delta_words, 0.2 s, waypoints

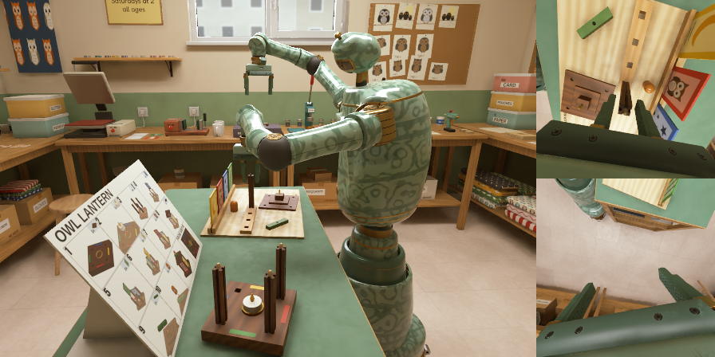R -43 86 1542, -1 100 -2, -88 -2 -48, 110. L -62 352 1070, -1 100 0, -100 -1 5, 34. Base. Camera 481, 0 31 95, 100 0 0

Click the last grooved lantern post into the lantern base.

R right 0 L right 1 down 18 tipaway 0 B500500500
